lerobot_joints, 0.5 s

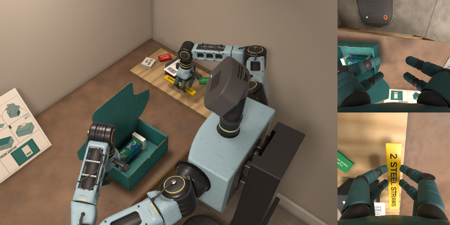R joints 62 73 -73 88 82 -79 -70, 468 -437 86, 0 0 -100, 9 100 0, 21, tips 19 -19 130, 19 19 131, -19 19 131, -19 -19 131. L joints 73 67 -58 133 96 -106 -25, 348 228 255, 0 0 -100, 0 100 0, 41, tips 19 29 113, 19 -29 113, -19 -28 113, -19 28 112. Torso joints 703. Base. Camera -175 670 1311, 37 -56 -74, -82 -57 2
{"right_j1.pos": 62.0, "right_j2.pos": 72.5, "right_j3.pos": -73.5, "right_j4.pos": 88.4, "right_j5.pos": 82.0, "right_j6.pos": -79.1, "right_j7.pos": -69.6, "right_grip.pos": 19, "right_thumb_x.pos": 18.6, "right_thumb_y.pos": -18.7, "right_thumb_z.pos": 130.4, "right_index_x.pos": 18.6, "right_index_y.pos": 19.0, "right_index_z.pos": 130.5, "right_middle_x.pos": -18.6, "right_middle_y.pos": 18.6, "right_middle_z.pos": 130.7, "right_ring_x.pos": -18.6, "right_ring_y.pos": -19.1, "right_ring_z.pos": 130.8, "left_j1.pos": 72.7, "left_j2.pos": 67.4, "left_j3.pos": -57.7, "left_j4.pos": 133.1, "left_j5.pos": 96.4, "left_j6.pos": -106.5, "left_j7.pos": -25.3, "left_grip.pos": 37, "left_thumb_x.pos": 18.6, "left_thumb_y.pos": 28.7, "left_thumb_z.pos": 112.9, "left_index_x.pos": 18.6, "left_index_y.pos": -28.7, "left_index_z.pos": 112.8, "left_middle_x.pos": -18.6, "left_middle_y.pos": -28.4, "left_middle_z.pos": 112.6, "left_ring_x.pos": -18.6, "left_ring_y.pos": 27.7, "left_ring_z.pos": 111.9, "t1.pos": 702.8, "forward.pos": 0.0, "left.pos": 0.0, "turn_left.pos": 0.0}

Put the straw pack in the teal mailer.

{"right_j1.pos": 67.1, "right_j2.pos": 76.3, "right_j3.pos": -67.5, "right_j4.pos": 104.8, "right_j5.pos": 85.4, "right_j6.pos": -89.2, "right_j7.pos": -46.8, "right_grip.pos": 6, "right_thumb_x.pos": 18.6, "right_thumb_y.pos": -3.7, "right_thumb_z.pos": 124.4, "right_index_x.pos": 18.6, "right_index_y.pos": -5.1, "right_index_z.pos": 119.4, "right_middle_x.pos": -18.6, "right_middle_y.pos": -4.8, "right_middle_z.pos": 119.7, "right_ring_x.pos": -18.6, "right_ring_y.pos": 5.2, "right_ring_z.pos": 119.8, "left_j1.pos": 72.7, "left_j2.pos": 67.4, "left_j3.pos": -57.7, "left_j4.pos": 133.1, "left_j5.pos": 96.4, "left_j6.pos": -106.4, "left_j7.pos": -25.3, "left_grip.pos": 37, "left_thumb_x.pos": 18.5, "left_thumb_y.pos": 28.8, "left_thumb_z.pos": 112.7, "left_index_x.pos": 18.6, "left_index_y.pos": -28.8, "left_index_z.pos": 112.6, "left_middle_x.pos": -18.6, "left_middle_y.pos": -28.6, "left_middle_z.pos": 112.4, "left_ring_x.pos": -18.6, "left_ring_y.pos": 27.9, "left_ring_z.pos": 112.2, "t1.pos": 702.7, "forward.pos": 0.0, "left.pos": -0.1, "turn_left.pos": 0.0}
